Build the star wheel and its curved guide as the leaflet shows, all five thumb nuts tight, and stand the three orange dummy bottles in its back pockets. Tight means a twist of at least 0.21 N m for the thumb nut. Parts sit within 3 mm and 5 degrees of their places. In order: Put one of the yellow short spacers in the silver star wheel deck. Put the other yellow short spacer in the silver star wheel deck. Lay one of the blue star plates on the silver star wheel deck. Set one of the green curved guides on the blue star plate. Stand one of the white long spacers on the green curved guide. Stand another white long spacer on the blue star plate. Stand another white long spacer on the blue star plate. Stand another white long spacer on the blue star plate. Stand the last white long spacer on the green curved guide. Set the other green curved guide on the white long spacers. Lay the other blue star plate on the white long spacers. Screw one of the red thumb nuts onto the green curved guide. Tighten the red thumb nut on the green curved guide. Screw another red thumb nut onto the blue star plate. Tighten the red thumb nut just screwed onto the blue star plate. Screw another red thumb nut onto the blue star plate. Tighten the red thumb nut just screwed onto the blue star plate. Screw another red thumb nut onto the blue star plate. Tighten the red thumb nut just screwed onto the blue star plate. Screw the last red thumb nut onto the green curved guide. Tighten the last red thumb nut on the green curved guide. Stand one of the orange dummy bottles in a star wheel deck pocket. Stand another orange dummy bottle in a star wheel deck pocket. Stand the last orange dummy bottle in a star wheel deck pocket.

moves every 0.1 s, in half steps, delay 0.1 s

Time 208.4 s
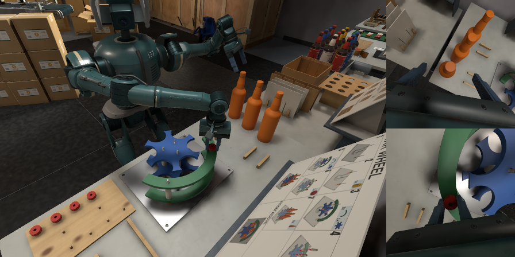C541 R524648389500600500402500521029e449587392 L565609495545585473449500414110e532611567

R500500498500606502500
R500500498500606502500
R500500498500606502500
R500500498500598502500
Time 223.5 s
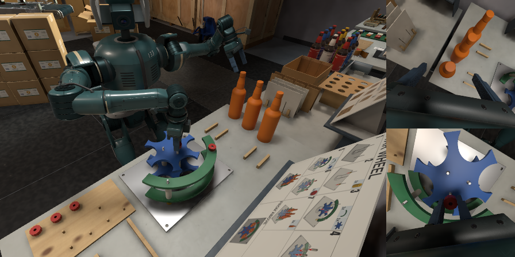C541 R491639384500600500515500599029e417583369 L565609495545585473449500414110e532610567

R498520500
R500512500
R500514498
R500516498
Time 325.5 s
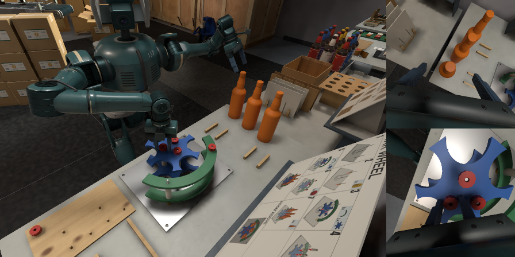C541 R476648387500600499600500496038e406580366 L565609495545585473449500414110e532610567

R500500500502394500500
R500500500500396500500
R500500500500396500500e498506498
R500500500500402500500
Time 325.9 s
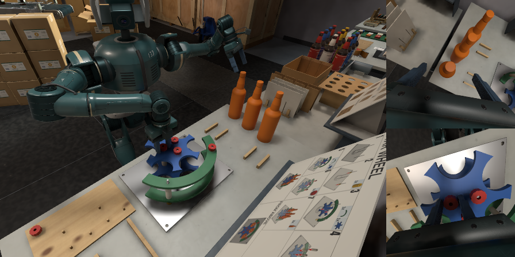C541 R476648387500600500573500568038e406582365 L565609495545585473449500414110e532610567

R500500500500438500500
R500500500
R500500500500496500500
hold
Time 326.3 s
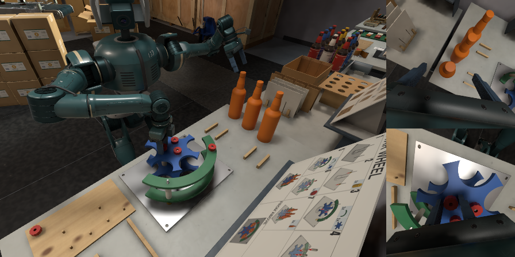C541 R476647387500600500526500597038e405583365 L565609495545585473449500414110e532610567

hold
R500500500500502500462
hold
hold
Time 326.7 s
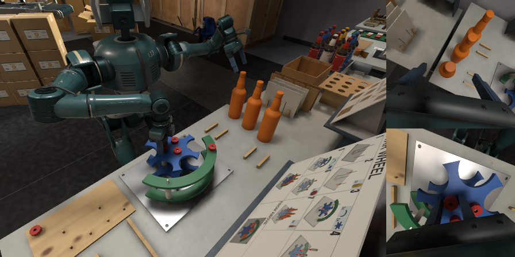C541 R476647388500600500525500597037e405583365 L565609495545585473449500414110e532610567

hold
R500500498500506500500
R500500498500542500500
R500500498500584500500
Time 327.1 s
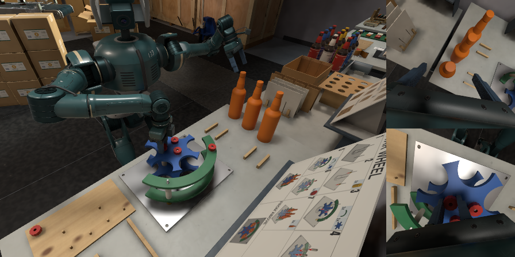C541 R476648388500600500527500596029e405583365 L565609495545585473449500414110e532610567

R500500498500604500500e503484504
R500500498498606500500
R500500498498606502500
R500500498498606502500
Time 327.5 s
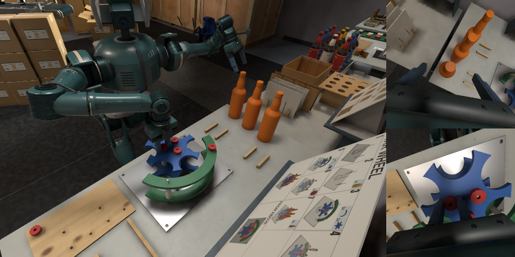C541 R476648388500600500582500558029e406581366 L565609495545585473449500414110e532610567

R500500498498606502500e503484504
R500500498498606502500
R498500498498606502500
R498500498498606502500e503482506
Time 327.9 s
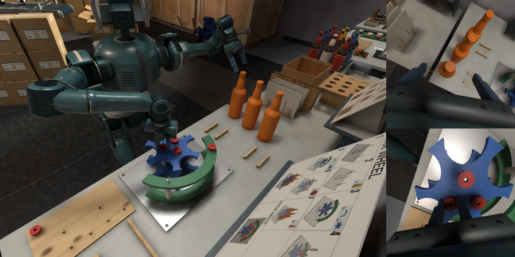C541 R476648388500600500598500483029e406578366 L565609495545585473449500414110e532610567

R498500498498606502500
R498500498498606502500
R498500498498606502500
R498500498498606502500e507478509
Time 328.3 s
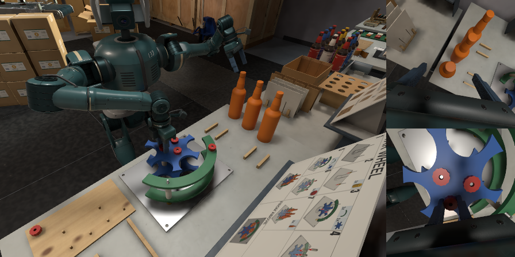C541 R477648388500600500557500418029e406576367 L565609495545585473449500414110e532610567

R498500498498606502500
R498500498500606502500
R498500500500604502500
R498500500500604502500e507478511
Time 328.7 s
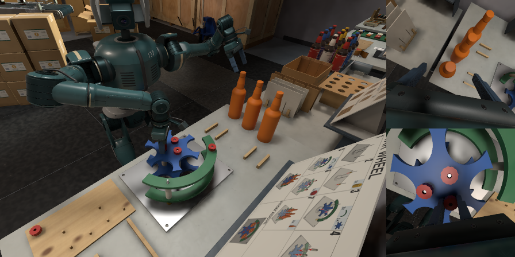C541 R477648388500600500492500400029e407572369 L565609495545585473449500414110e532610567

R498500500500606502500
R498500500500606502500
R498500500500606502500
R498500500500606502500
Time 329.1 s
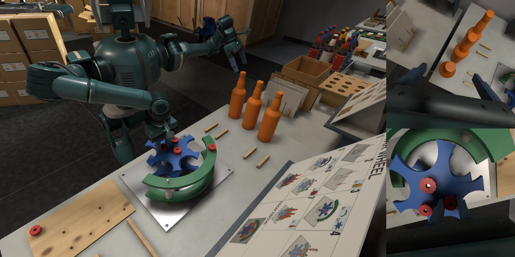C541 R477648388501600500418500443029e407568371 L565609495545585473449500414110e532611567

R498500500500606502500e510476513
R498500500500606502500
R498500500500606502500
R498500500500606502500
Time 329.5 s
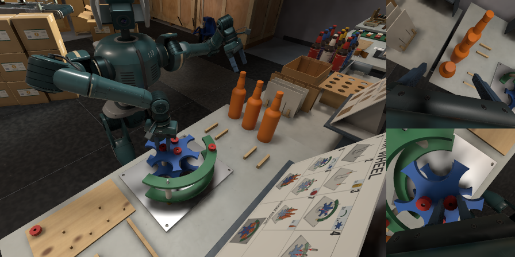C541 R476648388501600500402501518029e409563373 L565609495545585473449500414110e532610567

R498500500500604502500e513472522
R498500500500598502500
R498500500500562502500
R498500500500522502500
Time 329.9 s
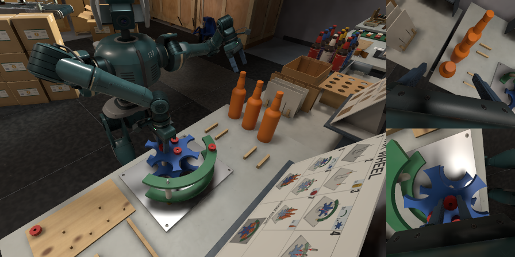C541 R476648388500600500442501581029e411558377 L565609495545585473449500414110e532611567

hold
hold
R500500500500500502510
R500500500500500502509
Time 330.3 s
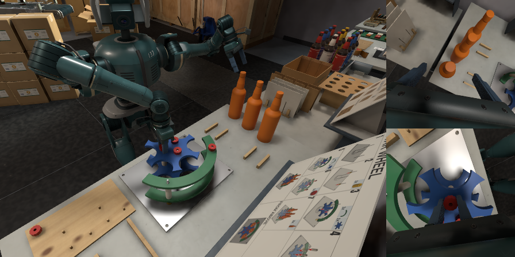C541 R476648388500600500450501587029e411557378 L565609495545585473449500414110e532610567

hold
R500500500
R500500500500492500500
R500500500500456500500
